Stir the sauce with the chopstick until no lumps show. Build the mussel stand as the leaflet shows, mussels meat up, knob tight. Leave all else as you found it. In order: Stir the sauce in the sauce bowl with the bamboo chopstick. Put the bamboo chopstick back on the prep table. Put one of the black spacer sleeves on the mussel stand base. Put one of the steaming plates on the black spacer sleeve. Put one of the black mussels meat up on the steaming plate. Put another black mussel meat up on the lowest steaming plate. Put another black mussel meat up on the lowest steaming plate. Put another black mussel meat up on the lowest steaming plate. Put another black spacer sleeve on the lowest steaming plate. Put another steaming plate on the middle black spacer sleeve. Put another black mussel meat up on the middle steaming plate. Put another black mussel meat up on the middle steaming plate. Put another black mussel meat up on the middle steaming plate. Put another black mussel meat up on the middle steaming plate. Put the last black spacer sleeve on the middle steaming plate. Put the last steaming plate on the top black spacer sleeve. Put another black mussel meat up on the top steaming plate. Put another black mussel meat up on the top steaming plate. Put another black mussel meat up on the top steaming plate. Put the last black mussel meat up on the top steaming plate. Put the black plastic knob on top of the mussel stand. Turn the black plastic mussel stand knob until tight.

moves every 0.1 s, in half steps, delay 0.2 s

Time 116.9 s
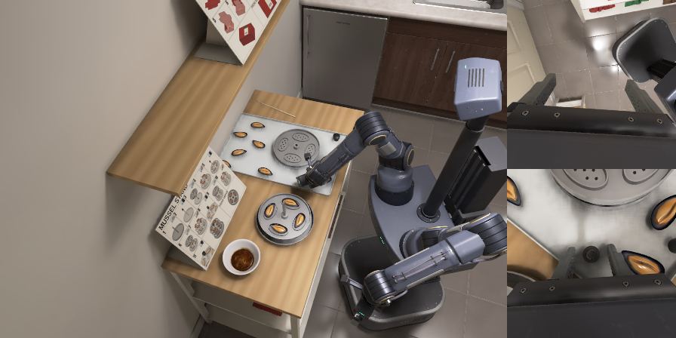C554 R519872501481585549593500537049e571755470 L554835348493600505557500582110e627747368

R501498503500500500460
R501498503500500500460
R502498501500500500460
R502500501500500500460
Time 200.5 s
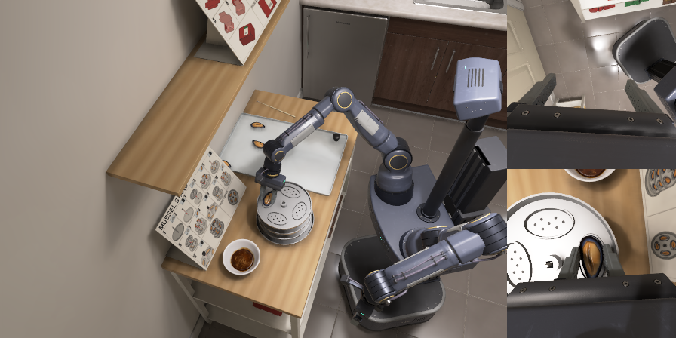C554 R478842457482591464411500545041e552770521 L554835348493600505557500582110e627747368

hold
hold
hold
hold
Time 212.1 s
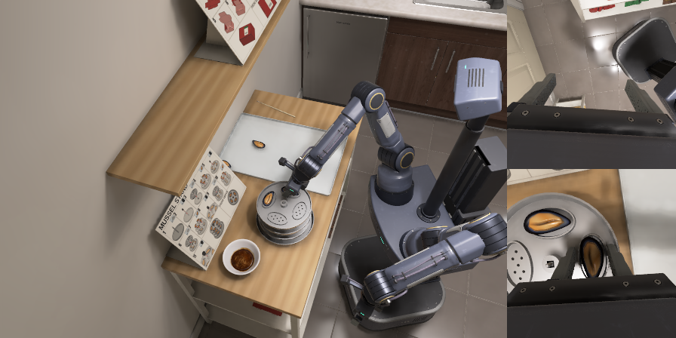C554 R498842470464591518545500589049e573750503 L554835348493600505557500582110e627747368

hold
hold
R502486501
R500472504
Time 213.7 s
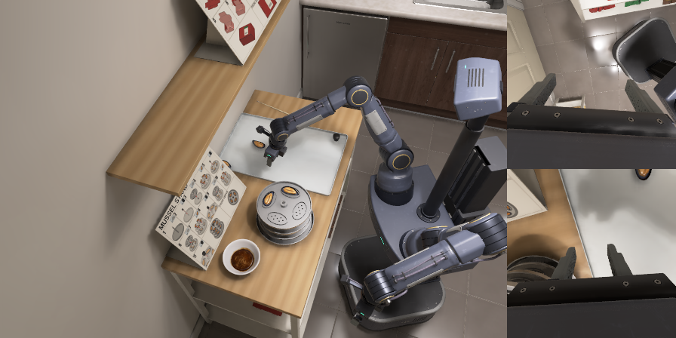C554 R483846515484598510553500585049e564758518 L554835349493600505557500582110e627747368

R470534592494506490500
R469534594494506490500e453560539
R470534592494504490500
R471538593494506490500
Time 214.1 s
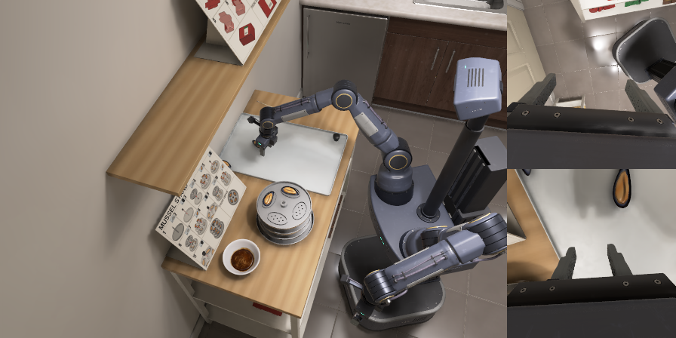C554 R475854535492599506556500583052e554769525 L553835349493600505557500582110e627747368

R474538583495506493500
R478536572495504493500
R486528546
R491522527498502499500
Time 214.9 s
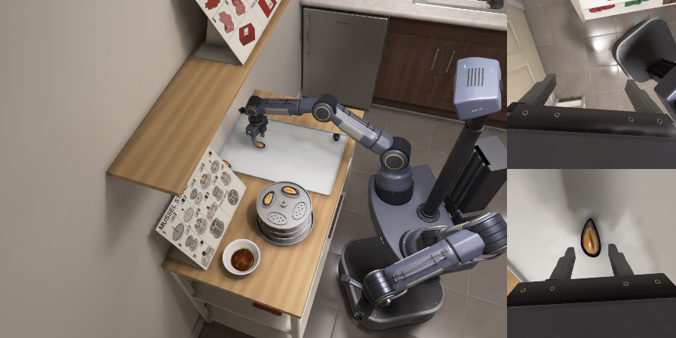C554 R468866557500600500560500580052e542793533 L554835349493600505557500582110e627747368

hold
hold
hold
R501496498
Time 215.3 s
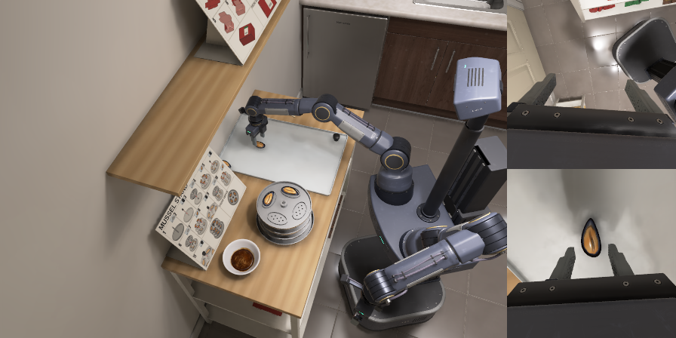C554 R468866557500600500560500580052e542792533 L554835349493600505557500582110e627747368

hold
hold
hold
R504508497
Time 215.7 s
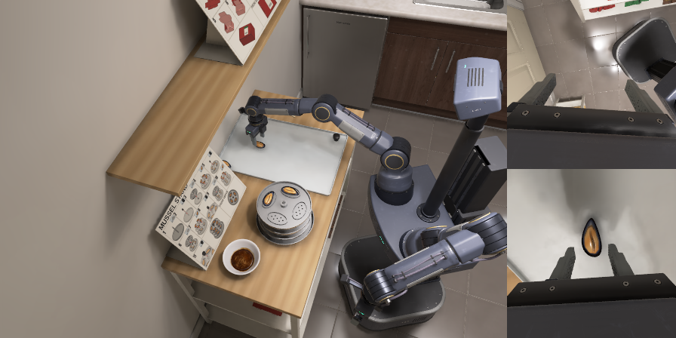C554 R468866557500600500560500580052e542792533 L554835349493600505557500582110e627747368

R506518496
R505530498
R504536497
R504532497
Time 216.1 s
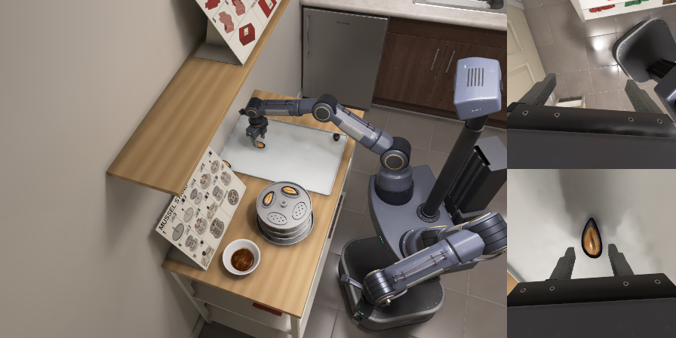C554 R468870557500600500560500580052e541793533 L554835349493600505557500582110e627747368

R503522499
R503510499
R502502501
hold
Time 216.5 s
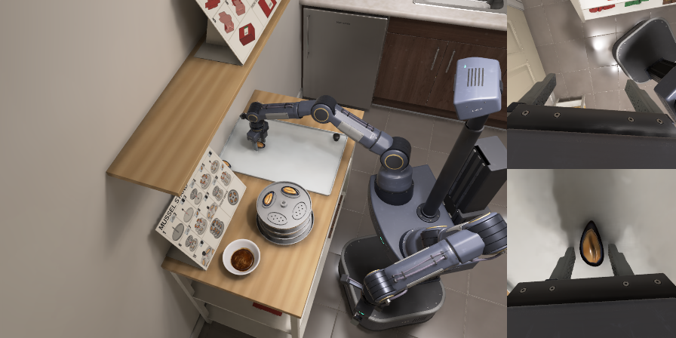C554 R469875556500600500560500580052e541795534 L554835349493600505557500582110e627747368

R503498499500498500481
hold
hold
hold
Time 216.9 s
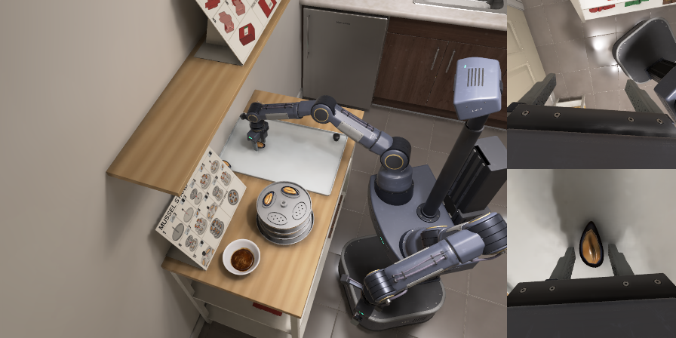C554 R469875556500600500559500581046e541795534 L554835349493600505557500582110e627747368

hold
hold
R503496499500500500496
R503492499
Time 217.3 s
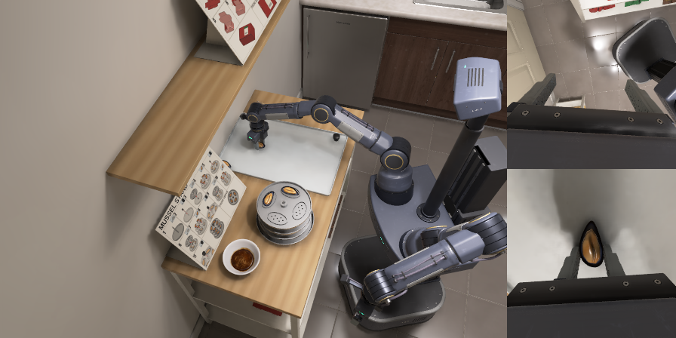C554 R469875556500600500559500581036e541795534 L554835349493600505557500582110e627747368

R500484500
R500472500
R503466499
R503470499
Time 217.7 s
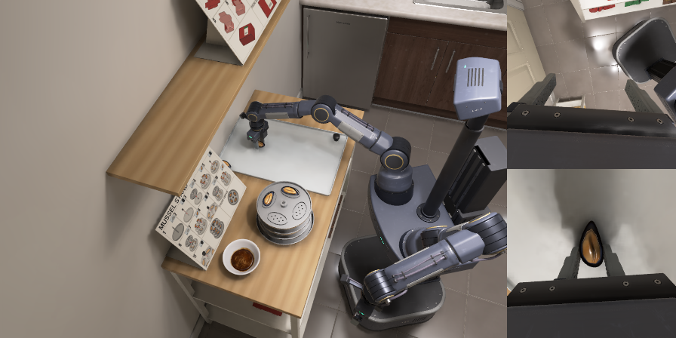C554 R468873556500600500559500581036e541794533 L554835349493600505557500582110e627747368

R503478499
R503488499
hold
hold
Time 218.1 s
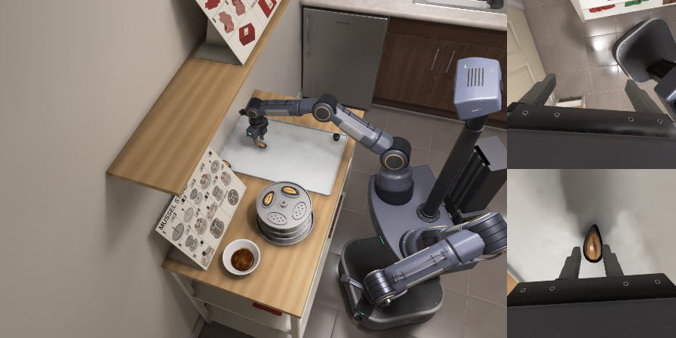C554 R469868556500600500559500581032e542792533 L554835349493600505557500582110e627747368

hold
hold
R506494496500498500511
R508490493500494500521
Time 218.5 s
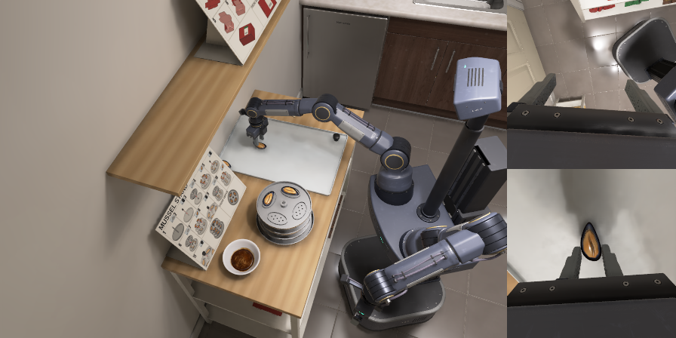C554 R469868556500600500559500581032e542792533 L554835349493600505557500582110e627747368

R509488491500492500500
R508490493500494500500
R506492496499496502500
hold
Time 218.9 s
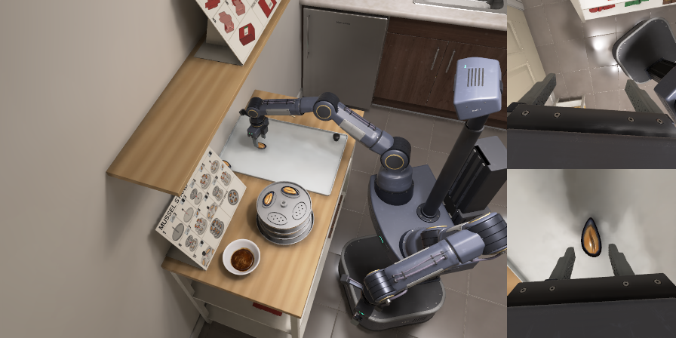C554 R470866555500600500556500583053e543790533 L554835349493600505557500582110e627747368

R502498501500500500500
hold
hold
R503508499
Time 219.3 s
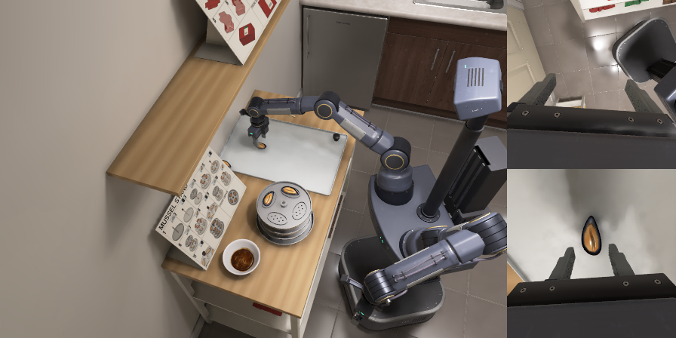C554 R470866555500600500555500584053e543789533 L554835349493600505557500582110e627747368

R503518499
R502530501
R502536501
R503532499
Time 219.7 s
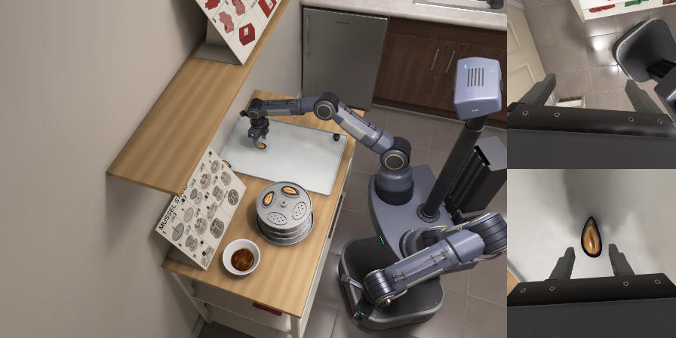C554 R470870555500600500555500584053e543790533 L554835349493600505557500582110e627747368

R503522499
R503510499
hold
hold
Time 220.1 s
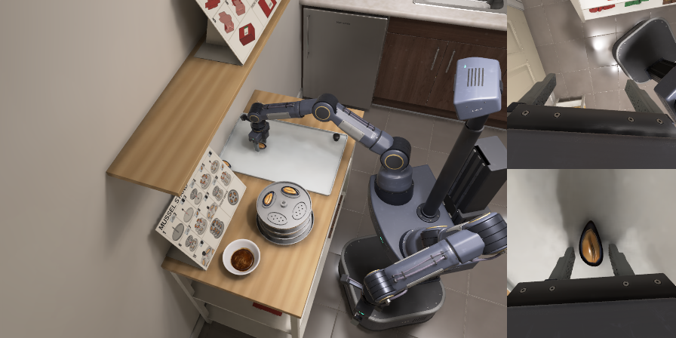C554 R470875555500600500555500584053e542792534 L554835349493600505557500582110e627747368

R501498498500500500480
hold
hold
hold
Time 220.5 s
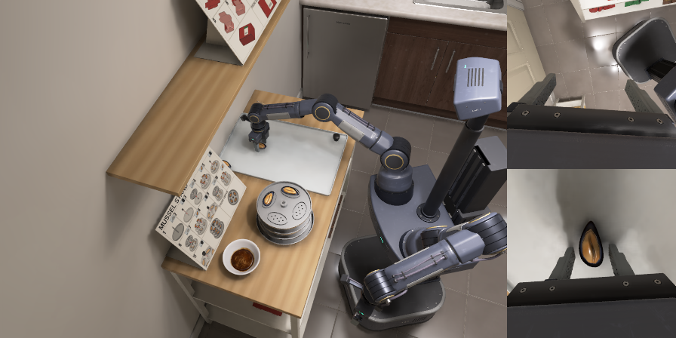C554 R470875555500600500555500584053e542793534 L554835349493600505557500582110e627747368

hold
hold
R502494501502500501496
R502488501
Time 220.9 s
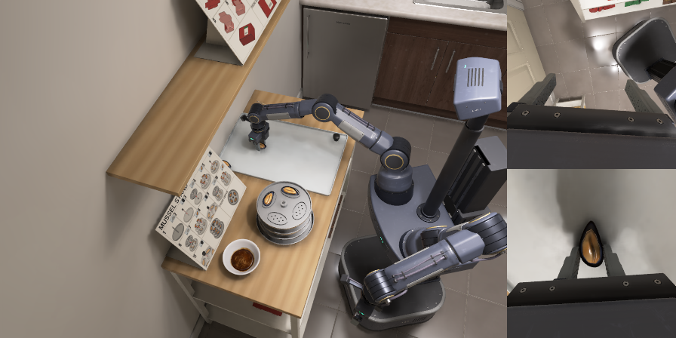C554 R470875555500600500555500584036e542793534 L554835349493600505557500582110e627747368

R503478499
R503468499
R503466499
R503474499
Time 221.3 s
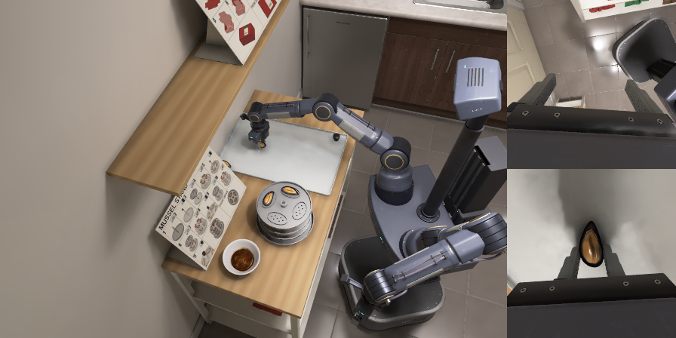C554 R470871555500600501555500584036e543791533 L554835349493600505557500582110e627747368

R503484499
hold
hold
hold
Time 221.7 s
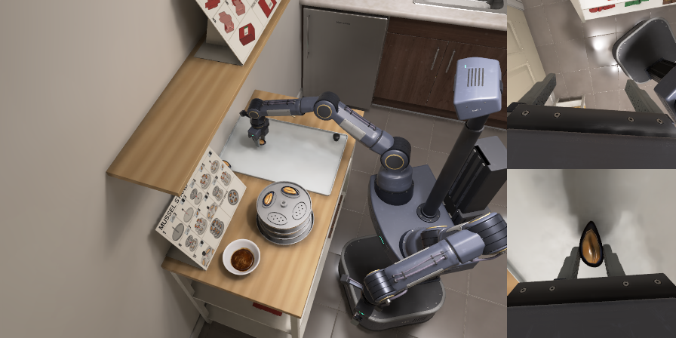C554 R470868555500600501555500584036e543789533 L554835349493600505557500582110e627747368

hold
hold
R502500501
hold
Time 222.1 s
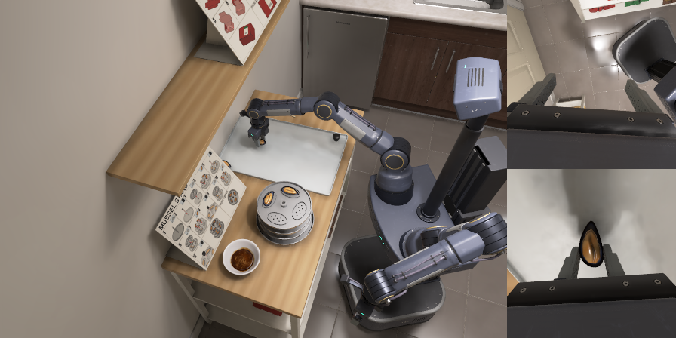C554 R470868555500600501555500584036e543789533 L554835349493600505557500582110e627747368

hold
R503498499
hold
R503496499
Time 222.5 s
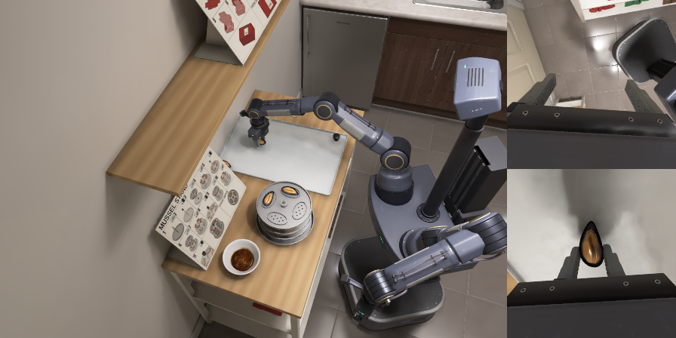C554 R470868555500600500555500584036e543789533 L554835349493600505557500582110e627747368

R503484499
R503468495
R506446479500498500500
R509428460
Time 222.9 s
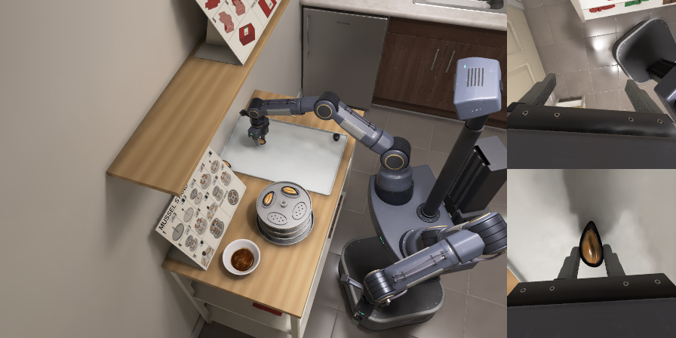C554 R470866555500600500555500584036e543789533 L553835349493600505557500582110e627747368

R513430433500498500500
R517438412500496500500
R519454400
R520466394498498499500
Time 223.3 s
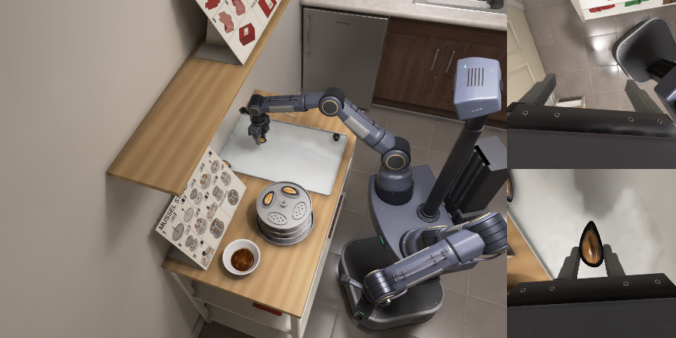C554 R472852544500600501553500584036e547780529 L554835349493600505557500582110e627747368

R520472394498496499500
R519472395
R519472391500498500500
R521472392500498500500
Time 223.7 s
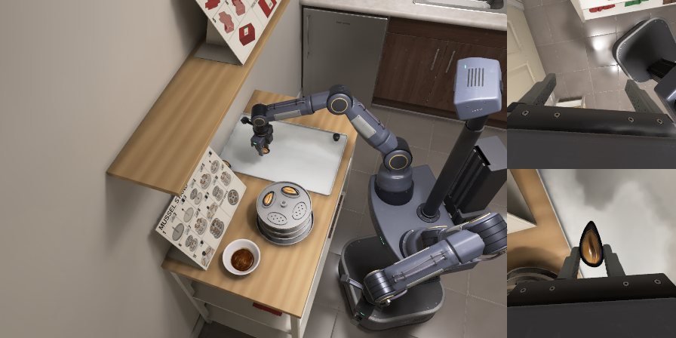C554 R476844518500600500551500586036e553768519 L554835349493600505557500582110e627747368

R520474394498496499500
R519472395
R520472394500498500500e503490468
R519474395500496500500
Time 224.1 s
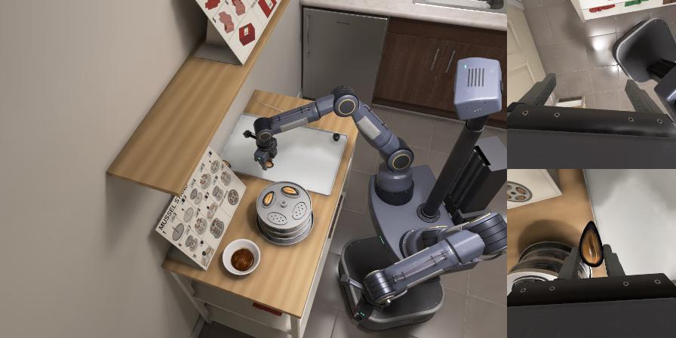C554 R480839498500600500549500587036e555764513 L554835349493600505557500582110e627747368

R519474395
R519472395
R520472394499498502500
R520474394499496502500
